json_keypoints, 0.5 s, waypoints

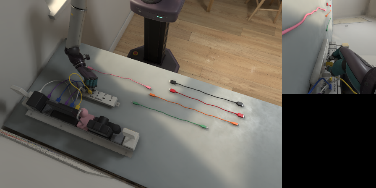R 634 -138 823, 73 17 -66, -5 98 20, 1, tips 9 38 122, 16 63 127, 7 45 63, -10 43 56, -22 42 50. Base. Camera 969 316 1797, -39 -17 -90, -37 93 -1
{"arm": {"points": [546.3, -158.9, 902.3, 634.8, -148.7, 821.3, 633.9, -128.0, 825.6], "thumb": [9.0, 37.7, 122.3], "index": [16.1, 62.8, 126.8], "middle": [6.6, 44.9, 62.7], "ring": [-9.8, 43.4, 55.7], "little": [-22.1, 41.6, 50.3]}, "base": [0.0, 0.0, 0.000]}

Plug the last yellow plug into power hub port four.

{"arm": {"points": [546.4, -154.5, 895.5, 634.8, -148.2, 814.0, 633.9, -128.5, 816.9], "thumb": [17.3, 53.1, 116.2], "index": [20.2, 37.2, 116.1], "middle": [6.6, 44.9, 64.7], "ring": [-9.8, 42.4, 57.7], "little": [-22.1, 41.6, 51.3]}, "base": [-0.1, 0.4, 0.000]}
